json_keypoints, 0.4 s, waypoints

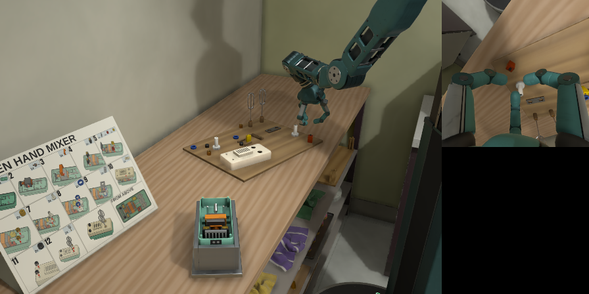R 217 -400 93, -1 -5 -100, 98 -19 0, 31, tips 0 -24 137, 21 12 137, -21 12 137. Base. Camera 511 1020 702, 2 -89 -45, -100 -2 -1
{"arm": {"points": [218.4, -393.9, 212.6, 192.2, -395.4, 92.8, 242.3, -405.4, 92.8], "thumb": [0.0, -23.7, 136.9], "index": [20.7, 12.0, 136.7], "middle": [-20.5, 11.9, 136.8]}, "base": [0.0, 0.0, 0.000]}

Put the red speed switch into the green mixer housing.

{"arm": {"points": [194.6, -396.7, 184.0, 168.5, -396.7, 64.2, 217.2, -411.4, 64.3], "index": [21.1, 11.9, 136.6], "middle": [-20.2, 11.8, 136.9]}}
